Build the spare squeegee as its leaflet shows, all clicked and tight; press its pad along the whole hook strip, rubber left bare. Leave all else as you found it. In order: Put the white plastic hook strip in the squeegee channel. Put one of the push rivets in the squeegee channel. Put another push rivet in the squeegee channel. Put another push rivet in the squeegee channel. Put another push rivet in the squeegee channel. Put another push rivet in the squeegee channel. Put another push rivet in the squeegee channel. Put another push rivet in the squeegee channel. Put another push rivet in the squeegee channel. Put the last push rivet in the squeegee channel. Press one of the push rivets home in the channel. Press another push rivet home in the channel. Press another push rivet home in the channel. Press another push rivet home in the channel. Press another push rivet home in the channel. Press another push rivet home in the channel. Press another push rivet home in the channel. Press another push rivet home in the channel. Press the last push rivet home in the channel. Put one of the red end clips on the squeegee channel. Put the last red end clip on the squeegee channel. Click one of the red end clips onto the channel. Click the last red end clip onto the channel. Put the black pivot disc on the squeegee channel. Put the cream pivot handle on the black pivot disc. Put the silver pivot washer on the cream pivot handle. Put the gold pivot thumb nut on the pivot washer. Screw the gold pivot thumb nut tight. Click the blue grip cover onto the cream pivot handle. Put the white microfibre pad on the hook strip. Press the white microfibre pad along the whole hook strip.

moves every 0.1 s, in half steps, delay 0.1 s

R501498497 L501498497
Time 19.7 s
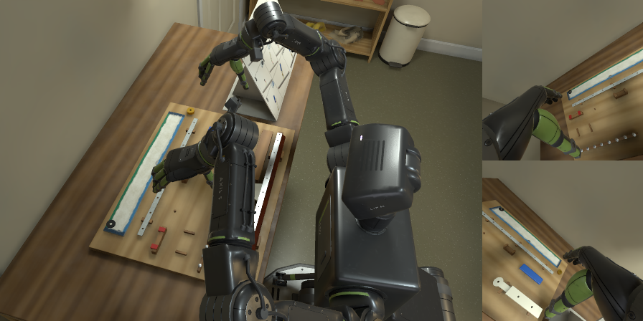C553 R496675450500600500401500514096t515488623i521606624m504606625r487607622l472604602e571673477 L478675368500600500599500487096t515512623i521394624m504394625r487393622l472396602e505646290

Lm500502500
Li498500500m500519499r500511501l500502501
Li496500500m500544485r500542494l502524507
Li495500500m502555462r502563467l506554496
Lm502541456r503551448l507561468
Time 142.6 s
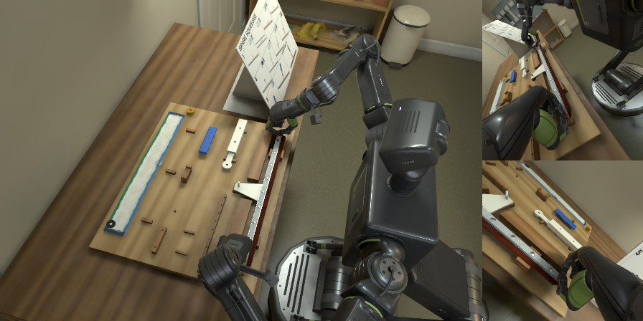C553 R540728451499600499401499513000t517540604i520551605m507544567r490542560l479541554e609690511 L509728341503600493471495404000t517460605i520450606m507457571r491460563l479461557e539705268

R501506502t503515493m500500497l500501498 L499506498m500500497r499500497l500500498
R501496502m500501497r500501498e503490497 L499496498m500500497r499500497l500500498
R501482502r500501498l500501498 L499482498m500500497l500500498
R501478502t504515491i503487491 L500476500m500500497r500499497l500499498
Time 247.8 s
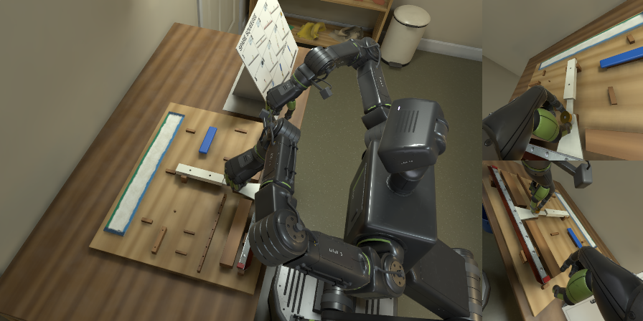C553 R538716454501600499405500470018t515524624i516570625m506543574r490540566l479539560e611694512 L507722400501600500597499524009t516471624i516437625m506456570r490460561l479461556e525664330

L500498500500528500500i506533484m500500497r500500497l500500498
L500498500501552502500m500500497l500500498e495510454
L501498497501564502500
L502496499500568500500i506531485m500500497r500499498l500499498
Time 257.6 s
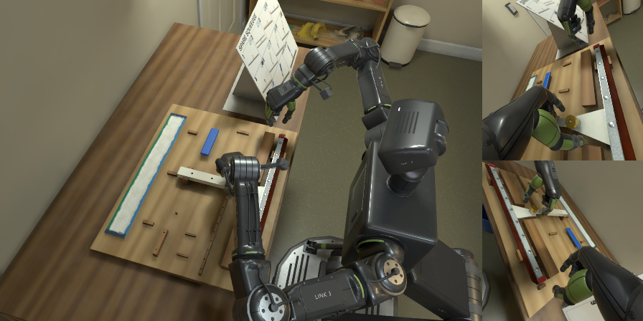C553 R538716454501600500405501470018t515524624i516570625m506543574r490540566l479539560e611694512 L506722401500600499530499405040t526499624i515430625m506456574r490460566l479461560e518686304

L506500495502406499500t496487499
L505498498502420499500t497490499
L504498500500440500500t498491499e513456543
L502498499497466499500t499491499
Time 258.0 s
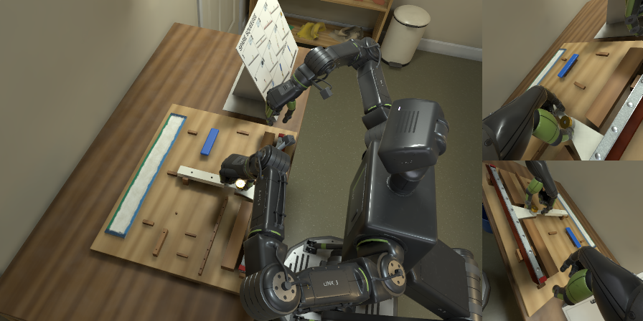C553 R538716454501600499405500470018t515524624i516570625m506543574r490540566l479539560e611694512 L507722401500600500582500442021t515480625i515430625m506456574r490460566l479461560e521675309

L502498499498486501500
L500498500500496500500t503492499
Lt504492499
Lt505494499i500503500
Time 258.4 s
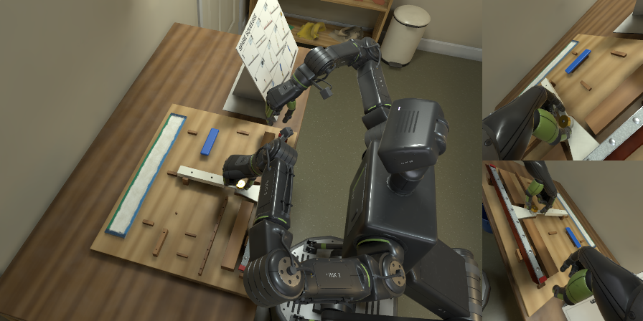C553 R538716454501600500405500470018t515524624i516570625m506543574r490540566l479539560e611694512 L508722400500600499590500456019t511478624i515430625m506456574r490460566l479461560e522671313

L502498495t504497500i500504500
L503498488t503498500
L503498488t502499500i500504500
Li500504500
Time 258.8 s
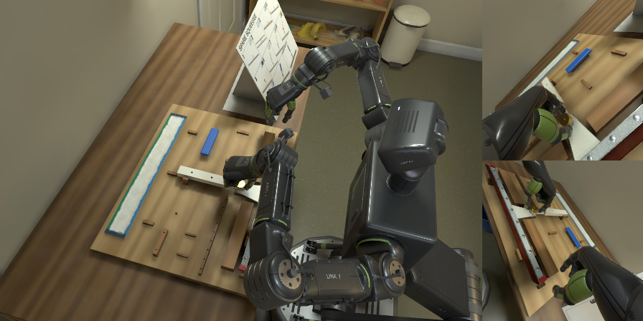C553 R538716454501600499405500470018t515524624i516570625m506543574r490540566l479539560e611694512 L508722399500600499590500456016t515476625i516434625m506456574r490460566l479461560e522671312

Li500504500
Li500505500
Lt501497499i500503499
Lt501487497i501511496m500500498r500499498l500500498
Lt502476493i503521491m500500497r500500497
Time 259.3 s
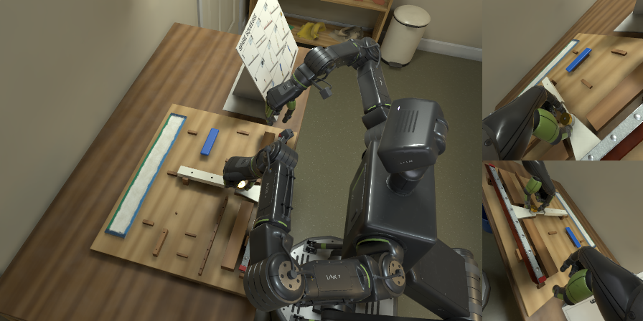C553 R538716455501600499405500470018t515524624i516570625m506543574r490540566l479539560e612694512 L508722399500600499590500456013t515476624i515438626m506456574r490460566l479461560e522672311

Lt503471490i505526488m500500497r500500497l500500497
L501498497500508500500i505526488m500500497r500500497
L501498497500520500500t503471490i505527488m500500497r500500497l501499498
L499498498500524500500i505528487m500500497r500500497l501499498
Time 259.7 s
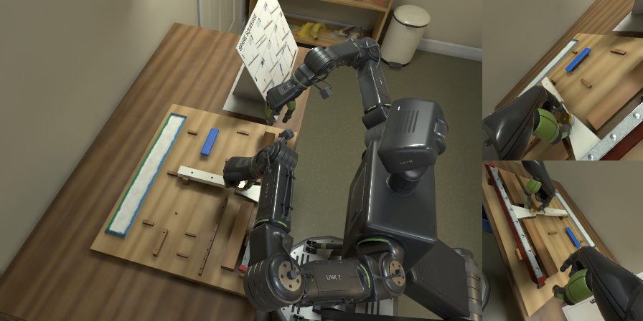C553 R538716455501600499405500470018t515524624i516570625m506543574r490540566l479539560e611694512 L508722399500600499589499454009t515472624i516439625m506456571r490460563l479461557e522672311

L499498498500524500500t503470489m500500497r500500497l501499498
L501498497500518500500t502469487i505530485m500500497l500500498
L502498499m500500497r500499497l500500498
Lm500500497l500500498
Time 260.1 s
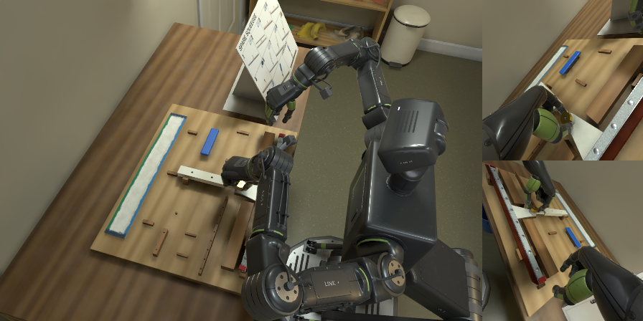C553 R538716454501600499405500470018t515524624i516570625m506543574r490540566l479539560e611694512 L508722399500600499580499440009t518472624i516439625m506456567r490460560l479459554e521675307

hold
Lt499470488m500499498r500499498l500499498
L502498499500508500500
L502498499500520500500
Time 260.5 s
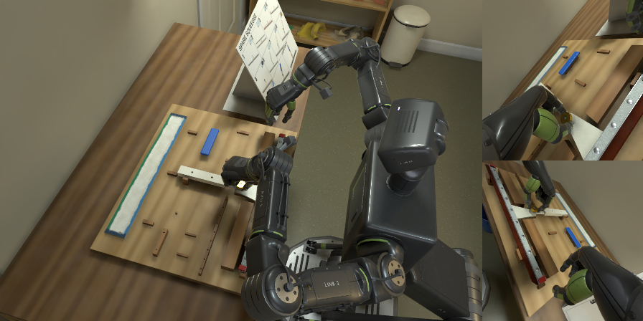C553 R538716454501600499405500470018t515524624i516570625m506543574r490540566l479539560e611694512 L508722399500600499580499440009t518472624i516439625m507456564r490459557l479459552e521675307

L502498499502526499500m500500499r499498499
L502498499502526499500
L502498499500516500500
L502498499t496470488
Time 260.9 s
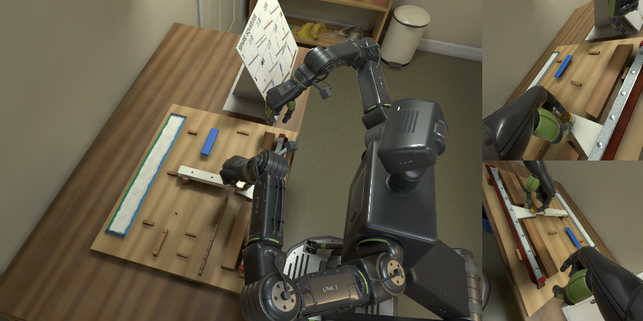C553 R538716454501600499405500470018t515524624i516570625m506543574r490540566l479539560e611694512 L508722399500600499568499427009t520471624i516439625m507455563r490457556l478458551e520679304

L502498499
L502498499500502500500
Lt494470488i506531485
R502498499 Lt495474491i505527488
R511498506500506500500 Lt497489497i502512496
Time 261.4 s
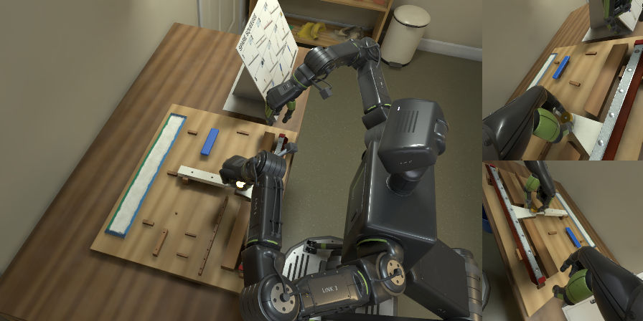C553 R538716454501600499405500470018t515524624i516570625m506543574r490540566l479539560e612694512 L508722399500600499567499426009t520472624i516439625m507455563r490457556l478458551e520679304

R524498514500514500500 Lt500501500i500499500
R541496528500526500500 Lt500503500i500497500
R557494540500536500500 Lt500504500i500496500
R570494550500542500500 L502486499t497507500i500491500m500501504r500502504l500501503
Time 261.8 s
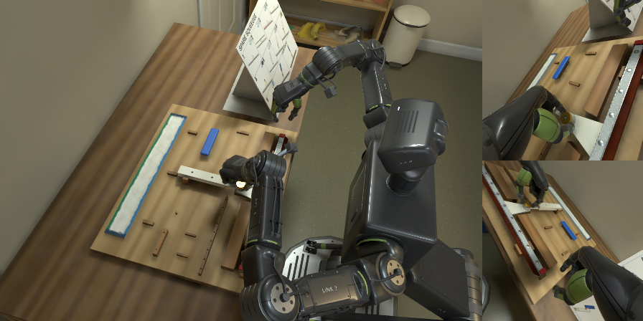C553 R546716460500600499401500487018t515524624i516570625m506543574r490540566l479539560e620698513 L508722399500600499567499426014t521475624i515436625m507455563r490457556l478458551e520679304

R577496553502546499500 L500470500t496505500e508484503
R577496555502548499500 L488464518500492500500t496503500m500500506r500502507l501502506e504474524
R577494555500550500500 L475470542500480500500t497500500m500500506r500500504l501501504e498470554
R572496553499546498500 L465478559500472500500m500500506r500500504l500500503e496472574
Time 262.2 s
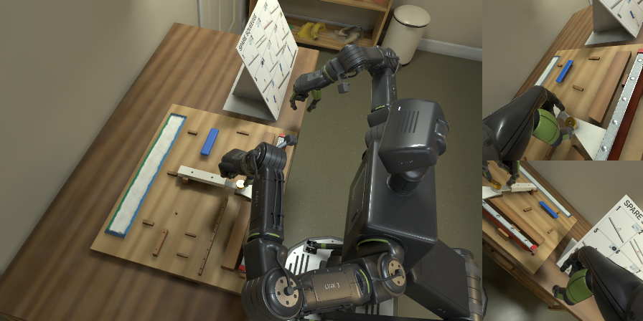C553 R561715471499600499402500518018t515524624i516570625m506543574r490540566l479539560e631704513 L507717402500600499570499429022t517479624i515428625m507456568r490459562l478460556e521676307

R565498548501540497500 L461484565500470500500m500501505l500500502e497476582
R550496534501532497500 L467490554500476500500r500500502
R533496520501522497500 L479492536501484502500t499500500r500500502
R517496508501510497500 L489496516503492501500l501500501
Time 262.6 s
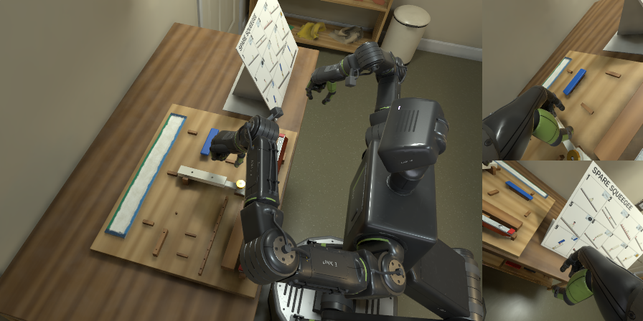C553 R574715481499600499411500546018t515524624i516570625m506543574r490540566l479539560e640712511 L499714415501600498583498444021t516479624i515428625m507457574r490459565l478461558e520671325

Lr500501501
hold
L499498498
hold
Lt500502501i500496501m499500503
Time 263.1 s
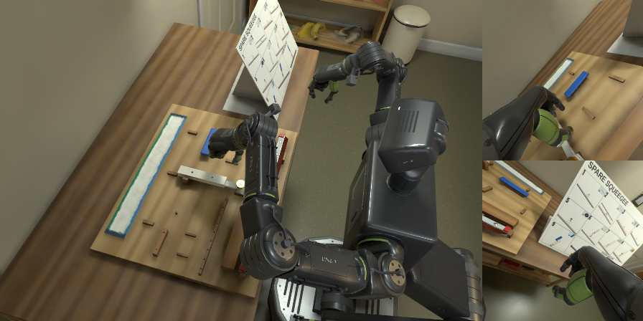C553 R575715481500600499411501546018t515524624i516570625m506543574r490540566l479539560e640712511 L499713416501600499584499445021t515479624i515428625m507457574r490460566l479461559e520671325

Lt500511502i501486502m499499516
Lt500522501i504477501m498481539
Lt500527498i505474498m499448546
Lt500522497i506481498m501444533
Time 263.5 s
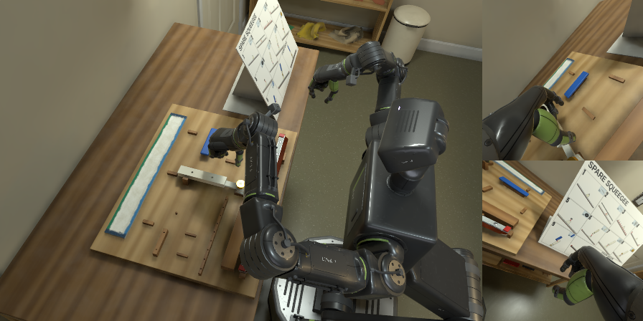C553 R575715481500600499411501546018t515524624i516570625m506543574r490540566l479539560e640712511 L499713416501600499583499445050t515495626i518409627m505449604r490460566l479461559e520671325

Li505489498m502458512
Lm502480500
hold
hold
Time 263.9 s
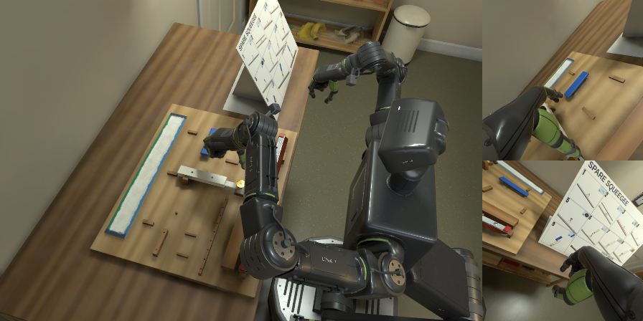C553 R575715481500600499411501546018t515524624i516570625m506543574r490540566l479539560e640712511 L499713416501600499583499445096t515512623i524394624m507394626r490460566l479461559e520671325

hold
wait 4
L492500512500494500500t500485501i500513501m500511500
L484500529500488500500t500484501i500515501m500512500
L474502549500484500500t500486500i500513500m500512500
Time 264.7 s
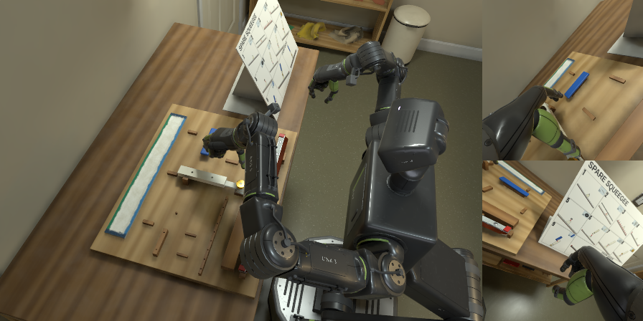C553 R575715481500600499411501546018t515524624i516570625m506543574r490540566l479539560e640712511 L498713418501600499585499447088t515504624i524402626m507400625r490460566l479461559e520670329

L463504565500478500500t500488500i500511500m500512500
L456504577500474500500t500486500i500512500m500512500
L456506579501472502500t500486500i500512500m500512500
L463518565501476502500t500495500i500511500m500512500
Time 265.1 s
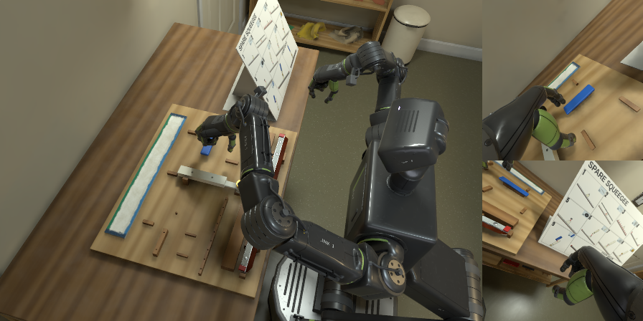C553 R575715481500600499411501546018t515524624i516570625m506543574r490540566l479539560e640712511 L491714430501600499592498460059t515489624i524416625m507413625r490460566l479461559e521672344

L475530546501482502500t500498500i500505500m500507500e506534567
L486534522t500498500i500504500m500505500e492540536
L494530507i500501500m500503500e486536513
L499516498i500502500e489522500
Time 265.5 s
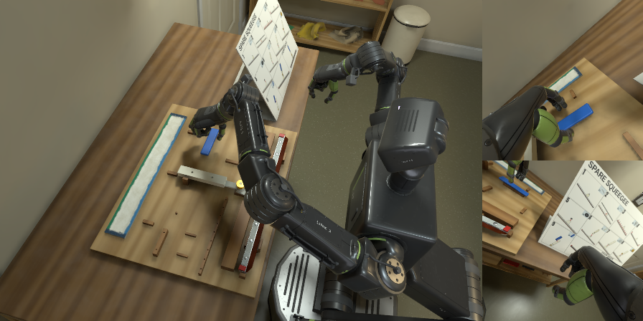C553 R574715481500600499411501546018t515524624i516570625m506543574r490540566l479539560e640712511 L485721441501600499596499472041t515482624i524426625m507425625r490460566l479461559e521680359

L501504497t501489498i500507499m499507498r500500498l500500499
L501498497500500500500t500496499i500502499m500503499r500499500l500501500
Lt500501500i500498500m500499500r500500501l500500501
L502500499t500499501i500503501m500503501r500500501l500500501
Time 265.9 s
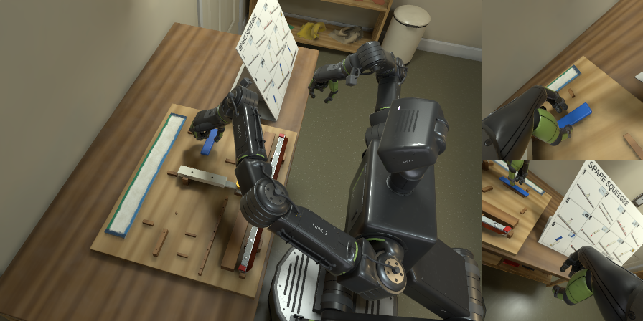C553 R574715481500600499411501546018t515524624i516570625m506543574r490540566l479539560e640712511 L485722441500600499596499473029t515475623i524431625m506430624r490460565l479461559e521681359

L502510499t500498501i500503501m500503501
L502518499i500505500m500504500e492518501
L499520498t500496500i500506500m500505500e490522502
L499516498t500496500m500505500e494518501
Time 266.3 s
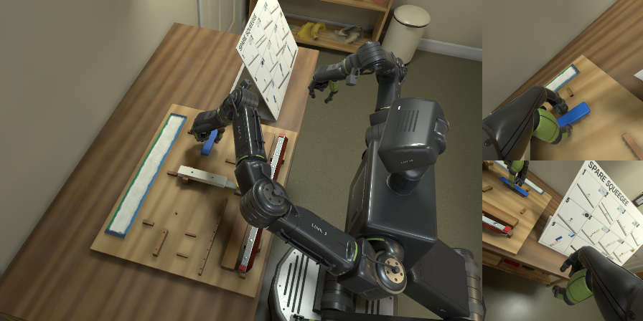C553 R575715481500600499411501546018t515524624i516570625m506543574r490540566l479539560e640712511 L485725442501600499596499472026t515474624i524433626m506432625r490460566l479461560e519684359

Lt500501500i500501500m500505500e496512502
Lt500496499i500503499m500501499
Lt501489497i499506498m500503498r500500498l500500498
Lt501482495i499509497m500506497r500500497l501500497
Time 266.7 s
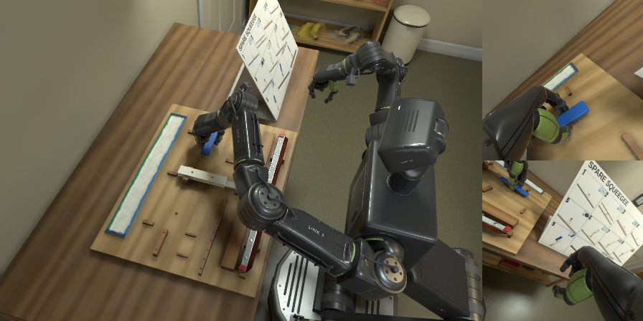C553 R574715481500600499411501546018t515524624i516570625m506543574r490540566l479539560e640712511 L485726442500600499596499472024t515475625i524435626m506435625r490460566l479461560e519685359

Lt501482495r500500497
R498498496 Lm499507498r500500497l501499497
R488498488500494500500 L501492497i499509498r500500497
R475500478500484500500 L501480497r500500497l500500498
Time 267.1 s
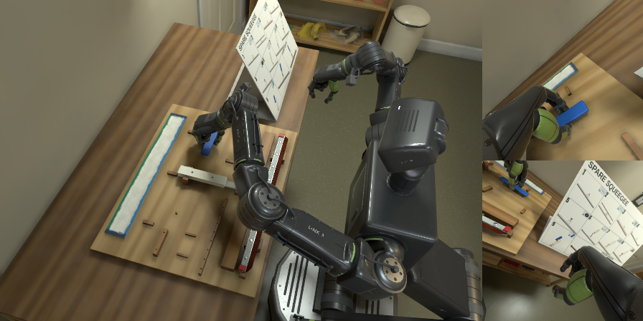C553 R574715481500600499411501546018t515524624i516570625m506543574r490540566l479539560e639711512 L485726442501600499596499472022t515473624i524436625m506435625r490460562l479460556e519685359

R458500464500472500500 L499464498r500500497l500500498
R445500450501464502500 L500456496500502500500
R434500442501456502500 L501456487500514500500t502484496i498509497r500499497l500499498
R428500438500452500500 L499462474500530500500
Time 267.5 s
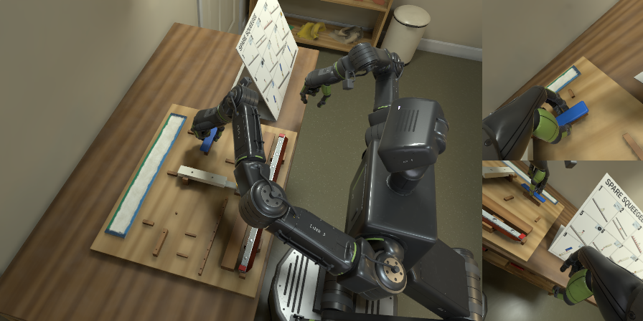C553 R566715474500600499404501529018t515524624i516570625m506543574r490540566l479539560e635707513 L485720441501600499596499472022t515472624i524436626m506435625r490460559l479460554e520683359

R425500435500452500500 L496476462502542499500
R425500435501452502500e441462500 L495490459502550499500m500507497r500499499l500499499
R430500442499456503500e446466496 L496498456500554500500e478518431
R440500450499462503500 L498498457500554500500e481520438
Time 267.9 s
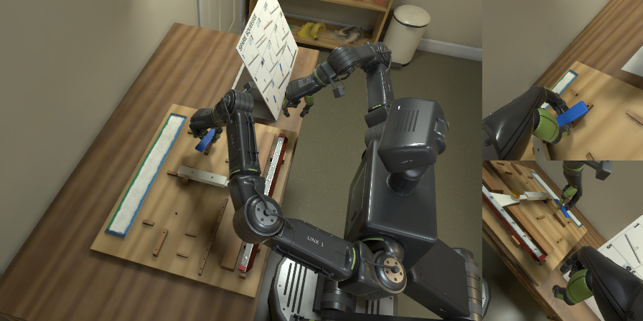C553 R550716461501600500400501494018t515524624i516570625m506543574r490540566l479539560e621698513 L484716435501600499584499446022t515473624i523436625m506436625r490459557l478459552e516683347

R458500464499470503500 L498498457500554500500t503483495r499499499l500500499e483526442
R473498475498480501500 L497498455500554500500
R487498486 L497498455500554500500
R498498495501498502500 L497498455500554500500
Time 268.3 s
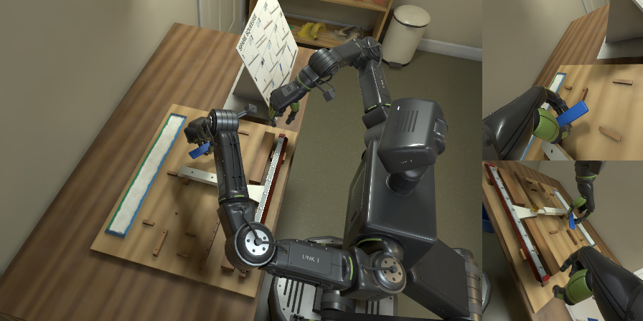C553 R540716452501600499404501471018t515524624i516570625m506543574r490540566l479539560e611693512 L483716425500600499552499414022t516473624i523436625m506436625r490458556l478458551e511690332

R502498499501500502500 L497498455500554500500
L497498455500554500500
L497500455500554500500
L496502456500552500500
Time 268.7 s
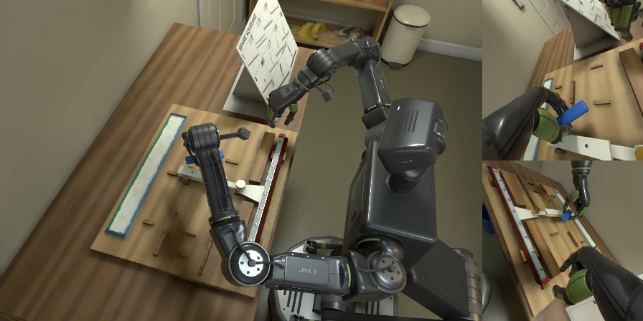C553 R539716452501600499404500471018t515524624i516570625m506543574r490540566l479539560e612693512 L483716415500600499514499401022t516473624i523436625m506436625r489458556l478459551e510697328

L495506460500550500500
L495510465500546500500e499510503
L496510476500534500500t501483495r500499500
L497506484500522500500
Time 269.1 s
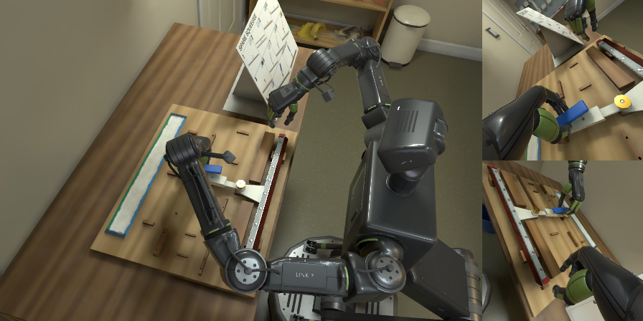C553 R539716452501600499404500471018t515524624i516570625m506543574r490540566l479539560e612694512 L481718408500600499478499402022t516473624i523436625m506436625r490458556l478459551e509699328

L500502491
hold
hold
hold
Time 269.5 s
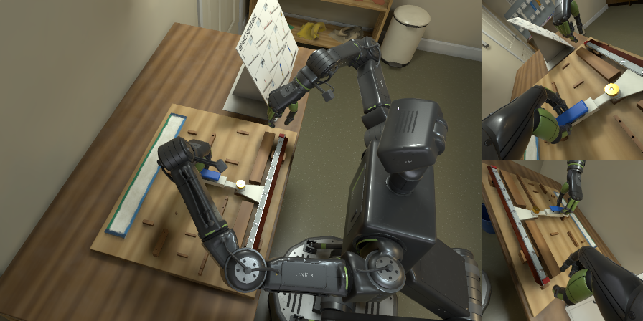C553 R539716452501600499404500471018t515524624i516570625m506543574r490540566l479539560e612693512 L481718406500600499472499404022t515473624i523436625m506436625r490457556l478459551e509700328

L501502497500502500500
L504504498502502499500
hold
hold
hold
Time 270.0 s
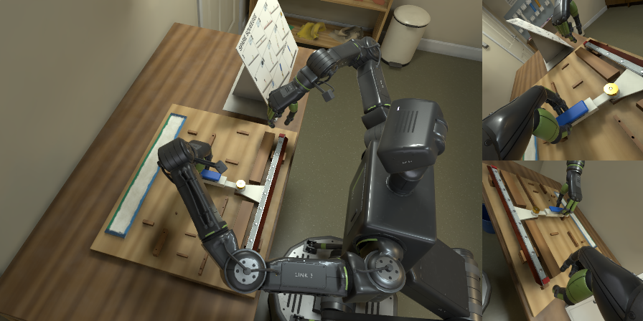C553 R539716452501600499404500471018t515524624i516570625m506543574r490540566l479539560e612693512 L481719407500600500471500404022t515473624i523436625m506436625r490457556l478459551e509701328

L501502497
L500504496503502501500
L500506496
L501508497500500500500
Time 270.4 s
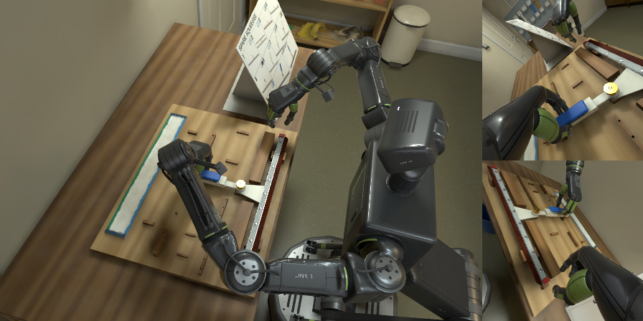C553 R540716452501600499404500471018t515524624i516570625m506543574r490540566l479539560e612693512 L481720406500600501470501405022t515473624i523436625m506436625r490457556l478459551e509701328

L501508497
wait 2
L501502497
L501500497
L502498499
L503498501
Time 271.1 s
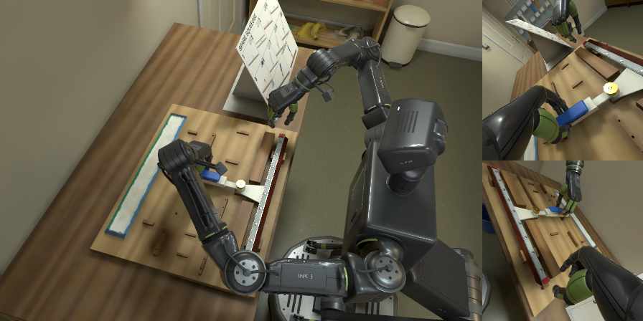C553 R539716452501600499404500471018t515524624i516570625m506543574r490540566l479539560e612693512 L482720407500600501471501404022t515473624i523436625m506436625r490457556l478459551e509701328

L503498501501498502500
hold
L501496497500500500500
hold
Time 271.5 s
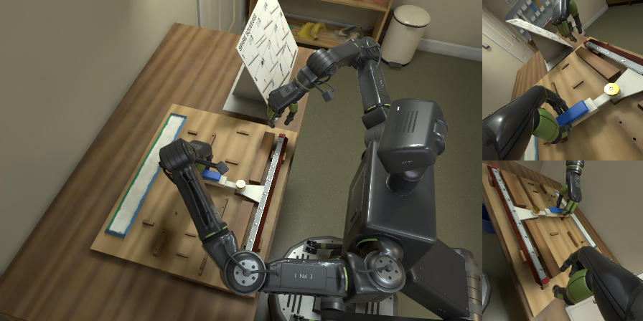C553 R539716452501600499404500471018t515524624i516570625m506543574r490540566l479539560e612693512 L482720407499600501471501404022t515473624i523436625m506436625r490457556l478459551e509701327

hold
L501500497
L501502497500498500500
L501504497
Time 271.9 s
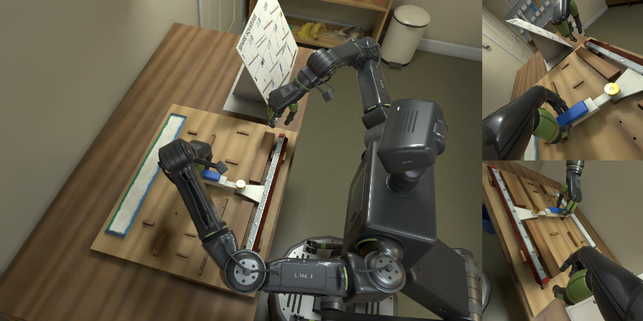C553 R539716452501600499404500471018t515524624i516570625m506543574r490540566l479539560e612693512 L481720407500600501471501404022t515473624i523436625m506436625r490457556l478459551e509701328

L501506497
hold
hold
Lt501480494i499511497m500508497
Lt503469488i498517494m500513494l501500501
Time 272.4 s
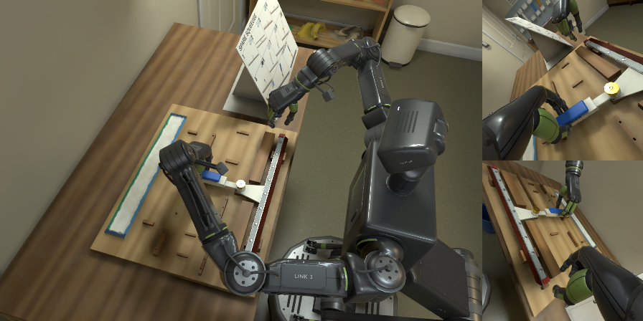C553 R540716452501600499404500471018t515524624i516570625m506543574r490540566l479539560e612693512 L482721407500600501472501404022t515473624i523436625m506436625r490457556l478459551e509702327

Lt503466485i498518493m499515493
L501502497t504465485i497519493m499516493
L501512497
L502524499l500500499
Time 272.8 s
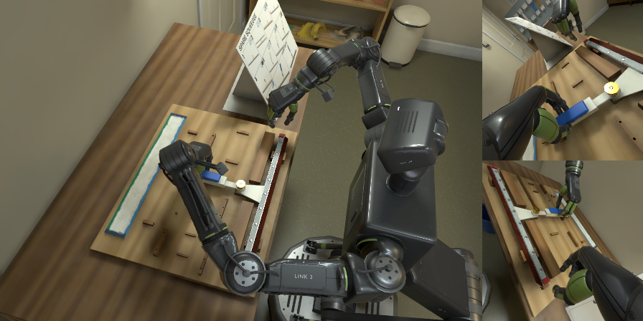C553 R539716452501600499404500471018t515524624i516570625m506543574r490540566l479539560e612693512 L481721407500600501472501404021t515472624i524436625m506436624r490457556l478458551e509702327

L502534499
L499542498
hold
hold
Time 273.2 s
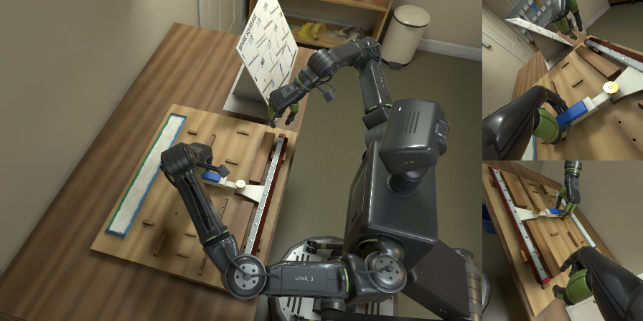C553 R540716452500600500404500471018t515524624i516570625m506543574r490540566l479539560e611693512 L482722407499600503472502404020t514472624i523437625m506436624r490457556l478458551e509703326

L497526499
L497512499
L499504498
L499496498
